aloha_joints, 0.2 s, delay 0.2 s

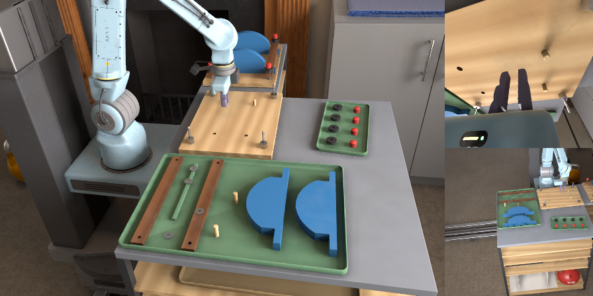R joints 5 5 21 129 -17 53 3, 380 85 61, 0 0 -100, -1 100 0, 15. Torso joints 239. Base. Camera 638 -971 654, -21 79 -58, 98 21 -6
[0.084, 0.090, 0.366, 2.259, -0.295, 0.933, 0.054, 0.21, 0.239, 0.000, 0.000, 0.000]

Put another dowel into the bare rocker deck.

[0.250, 0.115, 0.245, 2.215, -0.295, 0.952, -0.241, 0.21, 0.239, 0.000, 0.000, 0.000]
